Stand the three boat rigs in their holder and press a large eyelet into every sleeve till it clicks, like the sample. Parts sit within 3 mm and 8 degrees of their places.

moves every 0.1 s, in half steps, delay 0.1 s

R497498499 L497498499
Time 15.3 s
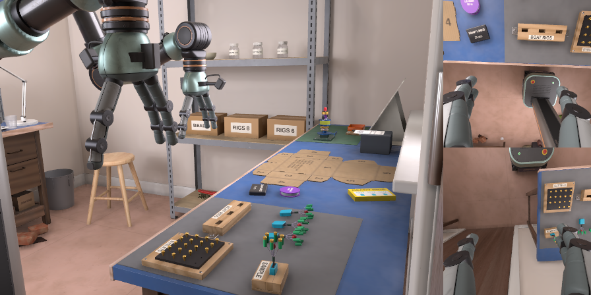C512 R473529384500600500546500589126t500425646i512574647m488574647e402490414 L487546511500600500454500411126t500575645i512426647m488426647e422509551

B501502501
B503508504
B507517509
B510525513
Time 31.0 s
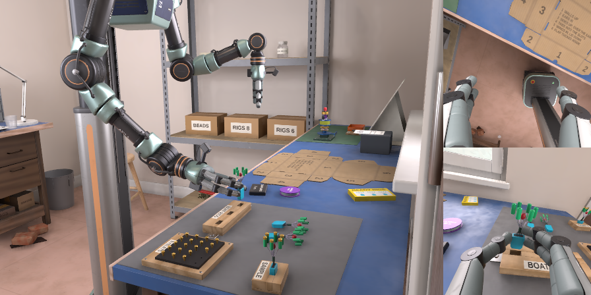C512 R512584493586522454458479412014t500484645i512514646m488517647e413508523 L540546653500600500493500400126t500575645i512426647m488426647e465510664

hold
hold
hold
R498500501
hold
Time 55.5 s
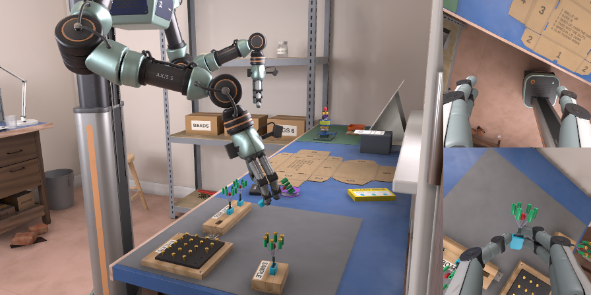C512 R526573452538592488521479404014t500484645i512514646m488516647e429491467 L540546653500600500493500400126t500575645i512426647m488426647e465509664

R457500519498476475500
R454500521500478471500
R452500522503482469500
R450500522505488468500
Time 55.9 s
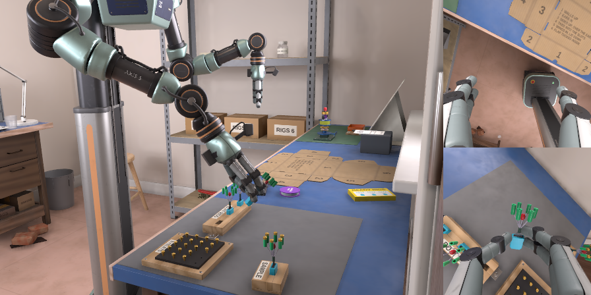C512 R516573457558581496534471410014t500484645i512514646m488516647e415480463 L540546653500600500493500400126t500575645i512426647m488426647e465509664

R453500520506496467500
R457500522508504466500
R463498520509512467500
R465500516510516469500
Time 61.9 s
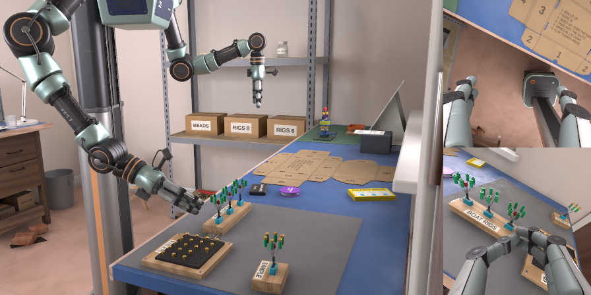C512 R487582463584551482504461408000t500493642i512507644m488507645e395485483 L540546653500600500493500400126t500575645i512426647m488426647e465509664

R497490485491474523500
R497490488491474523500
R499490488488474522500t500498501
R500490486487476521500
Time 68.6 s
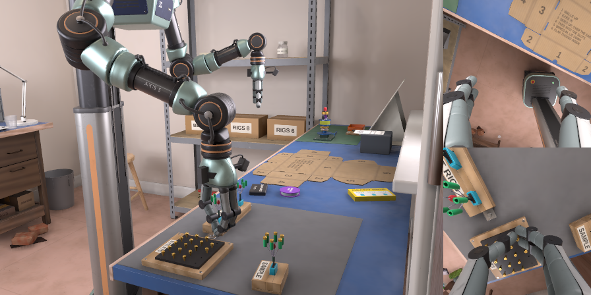C512 R500585441500600500569500427000t500492646i512505646m488508647e434490465 L540546653500600500493500400126t500575645i512426647m488426647e465509664

R500416539500504500500
R502412564500504500500
R506436583500506500500
R516466598
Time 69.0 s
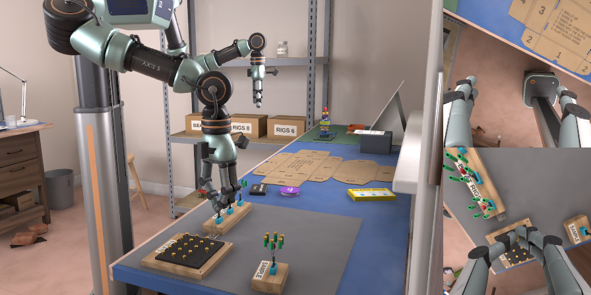C512 R501571450500600500567500426000t500492646i512505646m488508647e428480458 L540546653500600500493500400126t500575645i512426647m488426647e465509664

R525486609503504501500
R529498611503506501500
R527500612500506500500
R526498613500506500500
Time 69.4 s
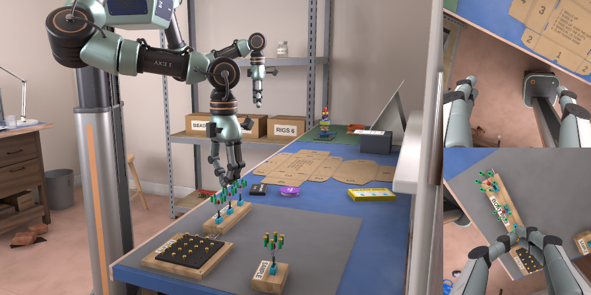C512 R506568473500600501564501423000t500492646i512505646m488508647e428496473 L540546653500600500493500400126t500575645i512426647m488426647e465510664

R523498605500504500500
R517504575
R509508538
R502508513
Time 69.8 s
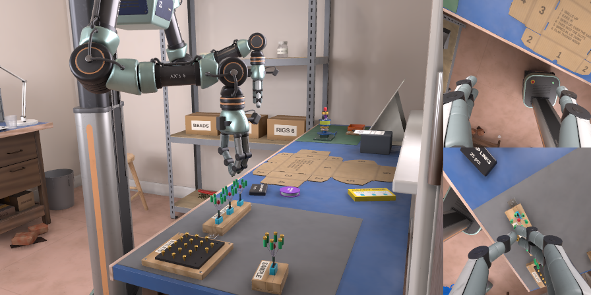C512 R510568491500600500562500421000t500492646i512505646m488508647e431506489 L540546653500600500493500400126t500575645i512426647m488426647e465510664

hold
hold
hold
R498498501
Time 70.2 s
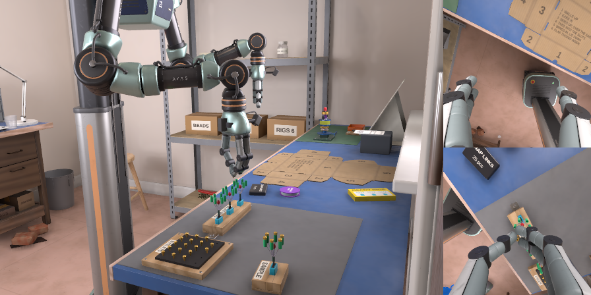C512 R511570492500600500562500421000t500492646i512505646m488508647e431507492 L540546653500600500493500400126t500575645i512426647m488426647e465509664

hold
hold
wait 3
R499500498
hold
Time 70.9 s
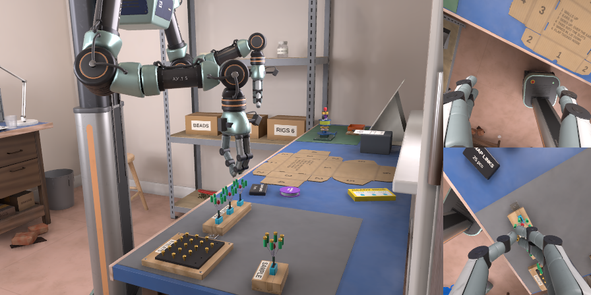C512 R511570493500600500562500421000t500492646i512505646m488508647e431507492 L540546653500600500493500400126t500575645i512426647m488426647e465509664

hold
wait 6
R499504498
R499510498
R499508498
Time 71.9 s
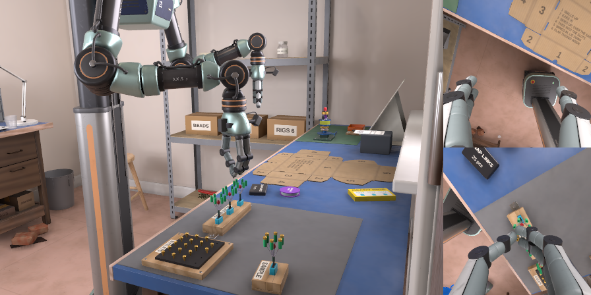C512 R511570492500600500562500421000t500492646i512505646m488508647e431507491 L540546653500600500493500400126t500575645i512426647m488426647e465509664

R500504500
R500504500
R498504501
hold
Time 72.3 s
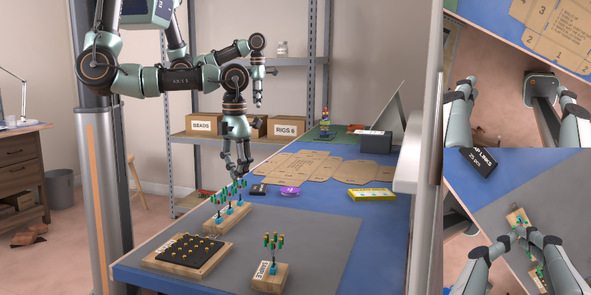C512 R511572492500600500562500421000t500492646i512505646m488508647e432508492 L540546653500600500493500400126t500575645i512426647m488426647e465509664

hold
hold
hold
hold
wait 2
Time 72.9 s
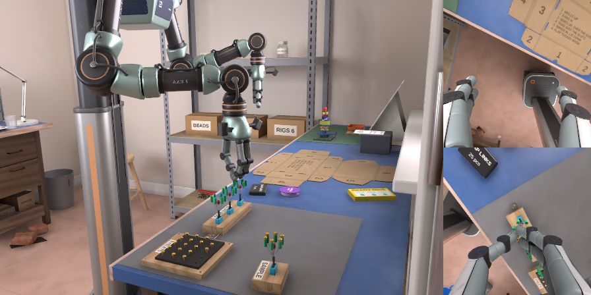C512 R511572492500600500562500421000t500492646i512505646m488508647e432508492 L540546653500600500493500400126t500575645i512426647m488426647e465509664

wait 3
Rt500501500m500498499
R499500498t500501500m500499500
Rt500499500i500502500m500501500
Rt500497500i500503500m500503500
R498498501t500496500i500505500m500504500
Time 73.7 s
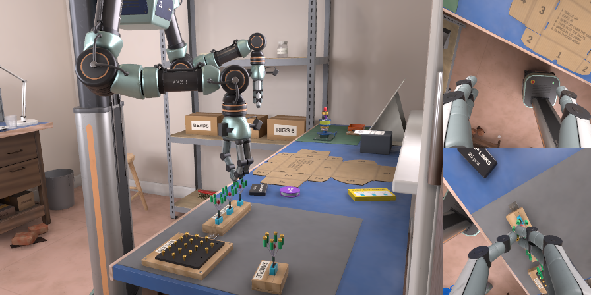C512 R511573492500600500562501421000t500491646i512505646m488509648e432508492 L540546653500600500493500400126t500575645i512426647m488426647e465509664

Rt500496500i500505500m500504500
Ri500504500
Rt500499499i500503500m500501499
Rm500499499
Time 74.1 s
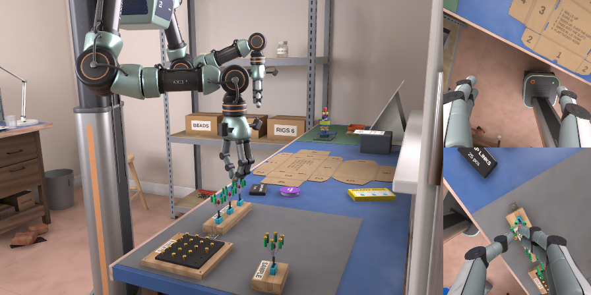C512 R511572492500600500562500421008t500487646i512510646m488513648e432508492 L540546653500600500493500400126t500575645i512426647m488426647e465509664

hold
R498496501
R498490501
R493484486
R482480452
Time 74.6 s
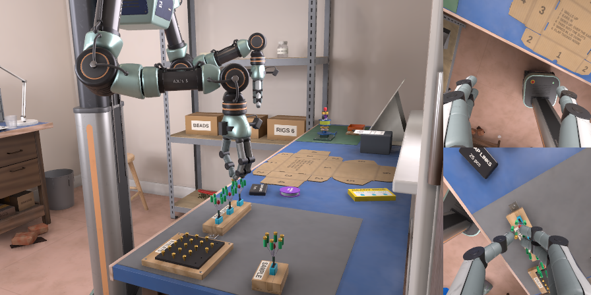C512 R511571492500600500562500421008t500487645i512512646m488512647e432508492 L540546653500600500493500400126t500575645i512426647m488426647e465509664

R472482423
R466488407
R464494401
R464496401
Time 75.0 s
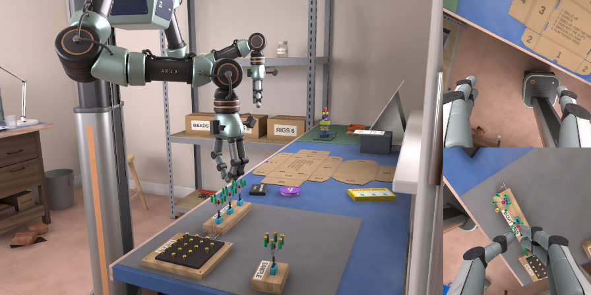C512 R504568473500600500562501421008t500487645i512512646m488512647e427493469 L540546653500600500493500400126t500575645i512426647m488426647e465509664

R464496401
R464498401
R468512410
R474544426
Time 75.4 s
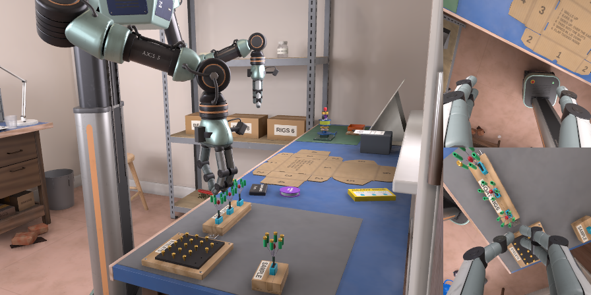C512 R497569452500600500562501421008t500487645i512512646m488512647e426476455 L540546653500600500493500400126t500575645i512426647m488426647e465509664

R483570446
R488582465
R493566483
R497534495
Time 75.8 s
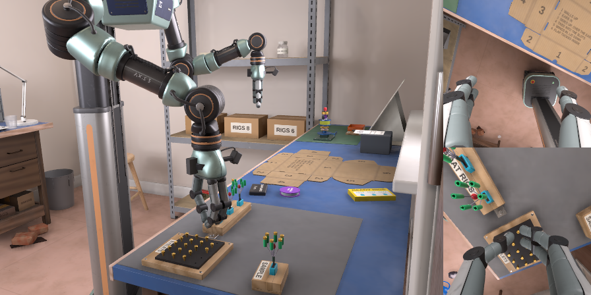C512 R495583443500600501562501421008t500487645i512512646m488512647e428485461 L540546653500600500493500400126t500575645i512426647m488426647e465509664

hold
hold
hold
hold
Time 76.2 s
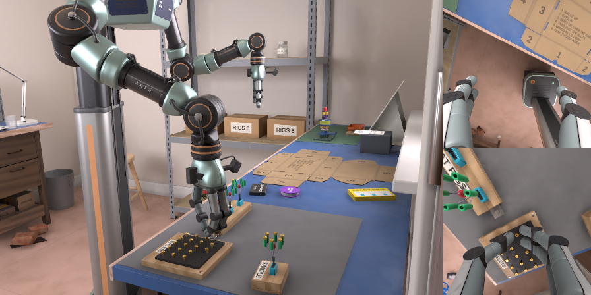C512 R495586443500600500562500421008t500487645i512512646m488512647e429488464 L540546653500600500493500400126t500575645i512426647m488426647e465509664

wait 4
R498498504
hold
hold
hold
R498508501
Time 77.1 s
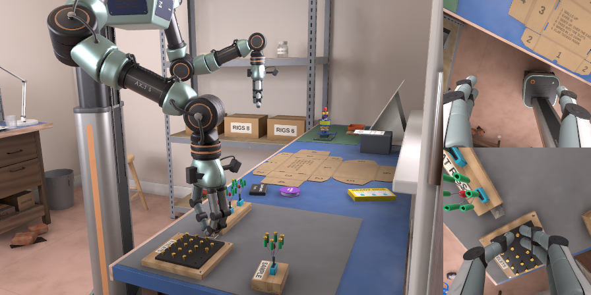C512 R495586443500600500562500421008t500487645i512512646m488512647e429488464 L540546653500600500493500400126t500575645i512426647m488426647e465509664

R498520501
R498520501
R498512501
R499504503
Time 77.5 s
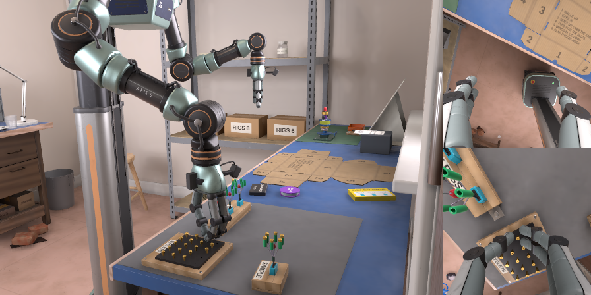C512 R495590443499600500562501421008t500487645i512512646m488512647e430491467 L540546653500600500493500400126t500575645i512426647m488426647e465509664

hold
R498500501
Rt500504500i500496500m500496500
Rm500495500
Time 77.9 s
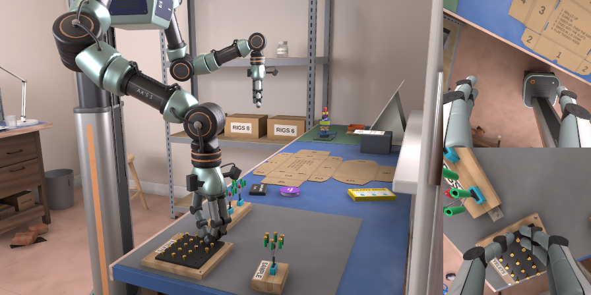C512 R495590444500600500562500421007t500487645i512511646m488512647e430491467 L540546653500600500493500400126t500575645i512426647m488426647e465509664

Rt500504500i500496500
Rt500505500i500495500m500495500
Rt500501500i500501500m500499500
Rt500501499i500500499m500498499
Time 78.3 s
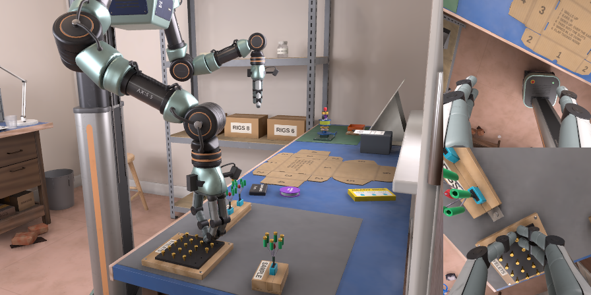C512 R495590444500600500562500421000t500491646i512507647m488508647e430491467 L540546653500600500493500400126t500575645i512426647m488426647e465509664

hold
R498498501t500503499i500498500m500497499
R498496501
R498492501
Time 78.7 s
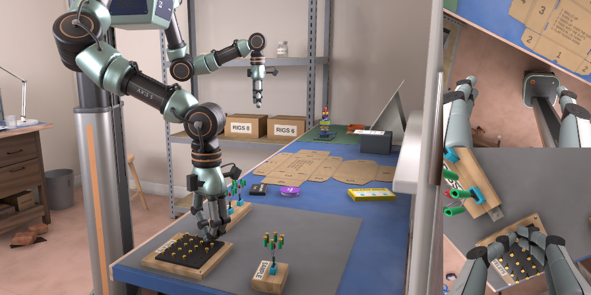C512 R495590444500600500562500421000t500491645i512507646m488508647e430491467 L540546653500600500493500400126t500575645i512426647m488426647e465510664

R498486501
R498478501
R498472501
R498480501
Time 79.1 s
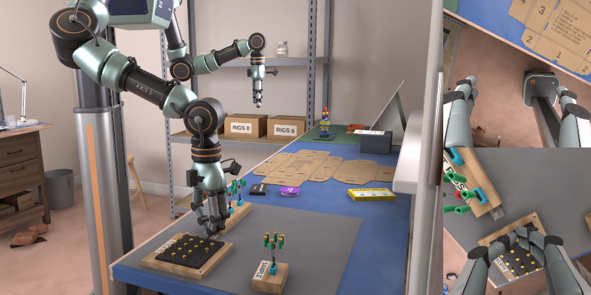C512 R495586444500600500562500421000t500492645i512506646m488509647e429488464 L540546653500600500493500400126t500575645i512426647m488426647e465509664

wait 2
R498498501
R499490503500502500500
R501454512500510500500
R505420525500520500500
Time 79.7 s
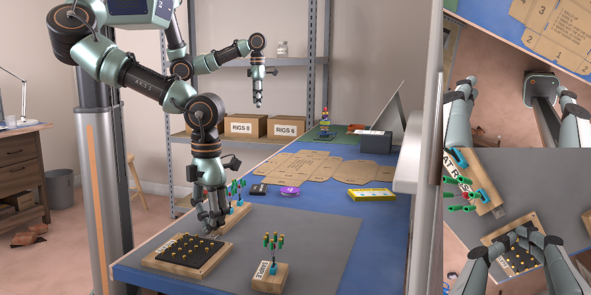C512 R495585444500600500561501421000t500492645i512506646m488509647e429487463 L540546653500600500493500400126t500575645i512426647m488426647e465509664

R514416549502528499500
R521434570502534499500
R529462586502536499500
R538486595500536500500
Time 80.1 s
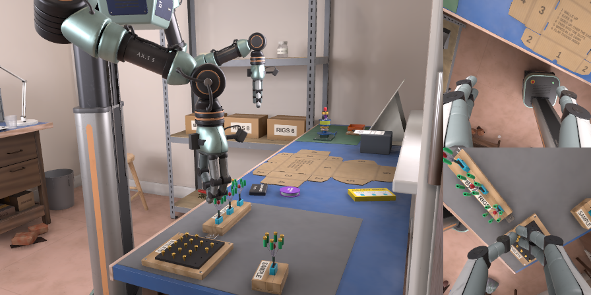C512 R498569453500600501546501411000t500492645i512506646m488509647e426477456 L540546653500600500493500400126t500575645i512426647m488426647e465509664

R541498600501536502500
R543500603503536501500
R542498602502534499500
R539500597500532500500
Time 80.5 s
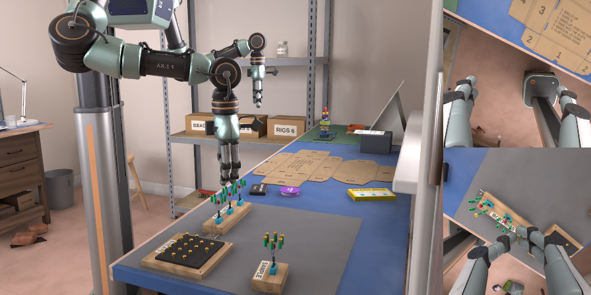C512 R508568476500600502518502402000t500492645i512506646m488509647e430498476 L540546653500600500493500400126t500575645i512426647m488426647e465510664

R527504571500522500500
R513512537
R503514512
R498512501
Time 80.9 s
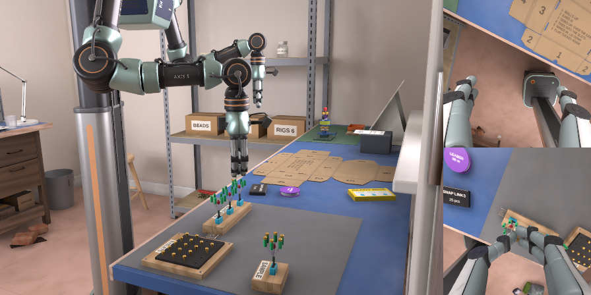C512 R513569489500600501505501400000t500492645i512506646m488509647e433506487 L540546653500600500493500400126t500575645i512426647m488426647e465509664

R497508499
R498506501
R498504501
R498502501
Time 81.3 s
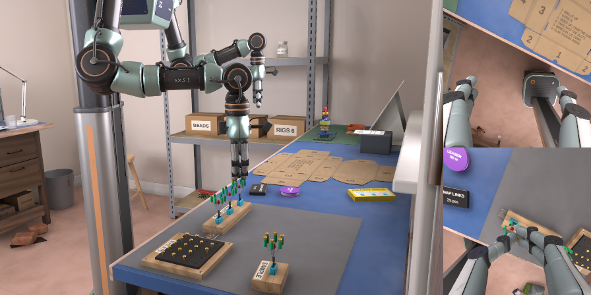C512 R513572489500600502505502400000t500492645i512506646m488509647e433507489 L540546653500600500493500400126t500575645i512426647m488426647e465509664

R497502499
hold
hold
hold
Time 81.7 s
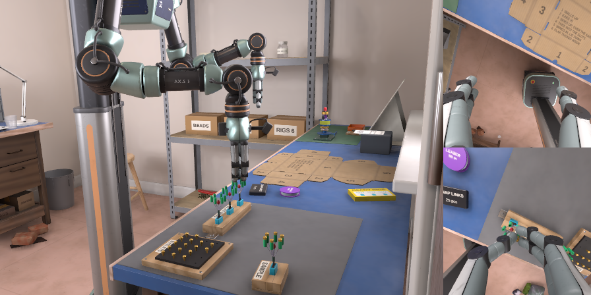C512 R513572489501600502505502400000t500492645i512506646m488509647e433507489 L540546653500600500493500400126t500575645i512426647m488426647e465509664

hold
Rt500501500m500498499
Rt500501500m500499500
Rt500498500i500502500m500502500
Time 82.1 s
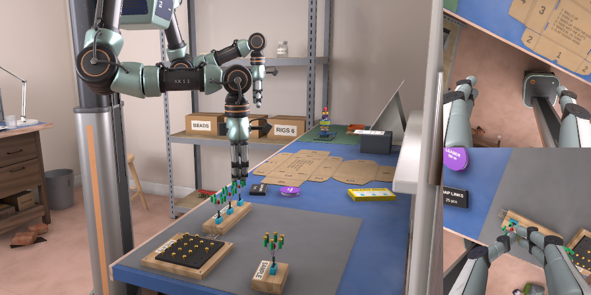C512 R513572489500600502505502400000t500491646i512506646m488509647e433507489 L540546653500600500493500400126t500575645i512426647m488426647e465509664

Rt500497500i500503500m500503500
Rt500496500i500504500m500504500
hold
Ri500504501m500501500
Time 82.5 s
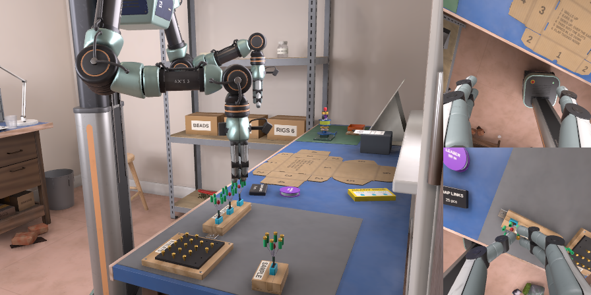C512 R513572489500600502505502400004t500489646i512508646m488511647e433507489 L540546653500600500493500400126t500575645i512426647m488426647e465509664

hold
R500496500i500502500
R500490500i500501500
R489484483500494500500
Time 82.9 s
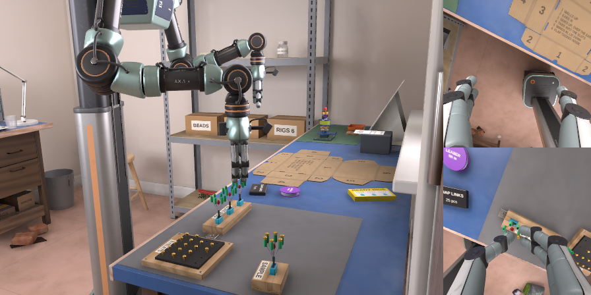C512 R513572489500600502505502400008t500487646i512511647m488513647e433507489 L540546653500600500493500400126t500575645i512426647m488426647e465509664

R471480454500482500500
R458482427499472498500
R452488414499468498500
R447494408500466500500
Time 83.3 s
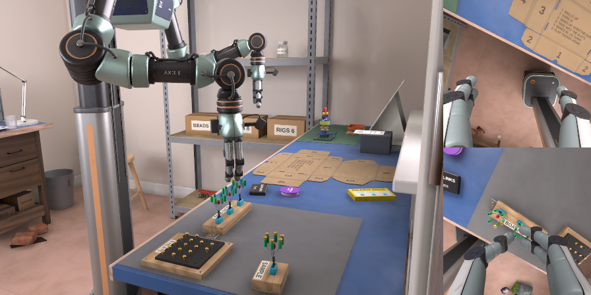C512 R505568476501600501523501403008t500487646i512512647m488513647e427494472 L540546653500600500493500400126t500575645i512426647m488426647e465509664

R447496408500466500500
R450498411500466500500
R451500413498466501500
R458518424498466501500
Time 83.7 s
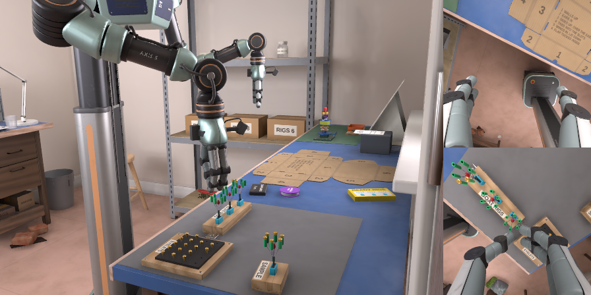C512 R495569456500600501546501411008t500487646i512512647m488513647e424473454 L540546653500600500493500400126t500575645i512426647m488426647e465509664

R469548446500466500500
R478570467499468498500
R483578478497472499500
R491560490498482501500
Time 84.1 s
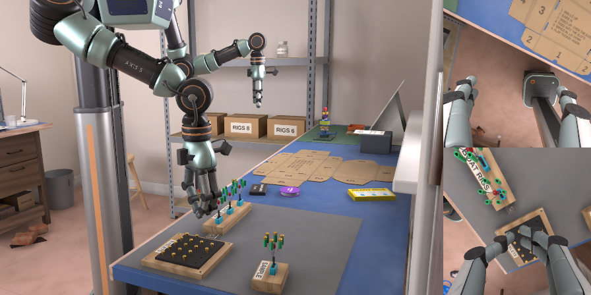C512 R490582447500600500565500424008t500487646i512512647m488513647e423481460 L540546653500600500493500400126t500575645i512426647m488426647e465509664

R496530498500490500500
hold
hold
hold
hold
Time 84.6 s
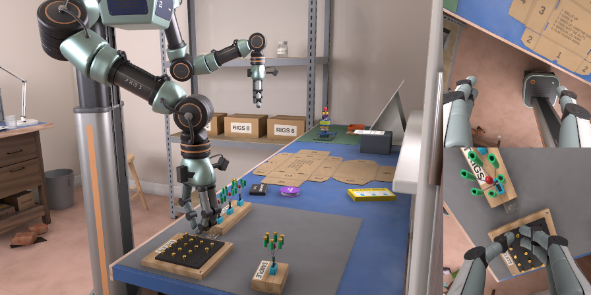C512 R489586446500600501569501427008t500487646i512512647m488513647e424485463 L540546653500600500493500400126t500575645i512426647m488426647e465509664

hold
hold
R497510499
R497520499
R498520501
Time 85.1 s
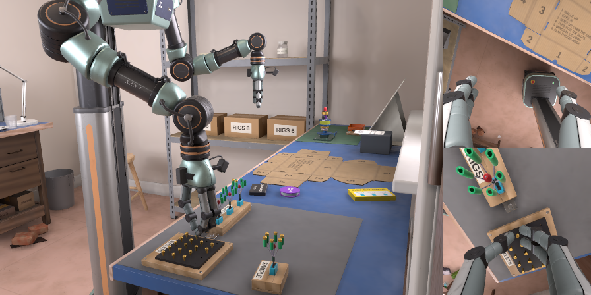C512 R489587446500600501568501427008t500487646i512512647m488513647e424486463 L540546653500600500493500400126t500575645i512426647m488426647e465509664

R499512503
R499506503
R498500501
hold
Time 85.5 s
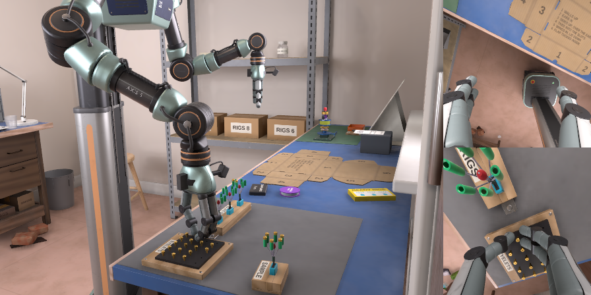C512 R489590446500600500569500427008t500487646i512512647m488512647e425488466 L540546653500600500493500400126t500575645i512426647m488426647e465509664

Rt500504500i500496500m500495500
Rt500505500i500495500
Rt500505500i500495500m500494500
Rt500505500i500495500m500495500
Rt500502499i500499499m500498499
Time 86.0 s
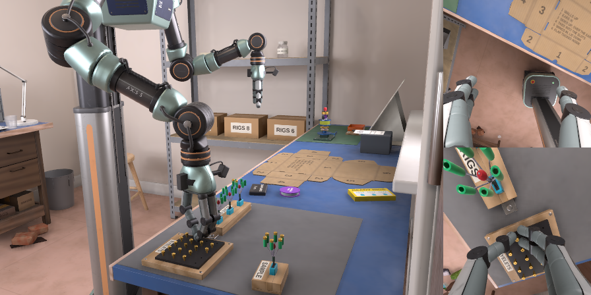C512 R489590446500600500569500427000t500491646i512507647m488509647e425488466 L540546653500600500493500400126t500575645i512426647m488426647e465509664

hold
hold
hold
R497496499
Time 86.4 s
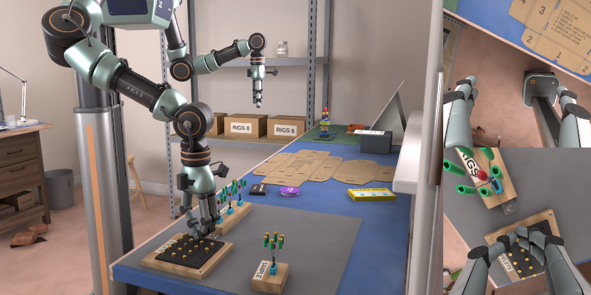C512 R489590446500600500569500427000t500491646i512506646m488509647e425489466 L540546653500600500493500400126t500575645i512426647m488426647e465510664

R497492499
R498486501
R498478501
R498470501
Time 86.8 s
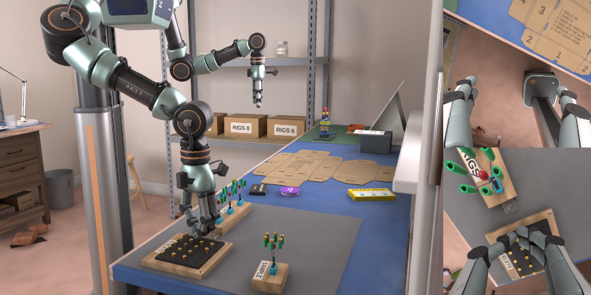C512 R489589446500600500569500427000t500491645i512507646m488509647e425487465 L540546653500600500493500400126t500575645i512426647m488426647e465510664

R498478501
hold
hold
hold
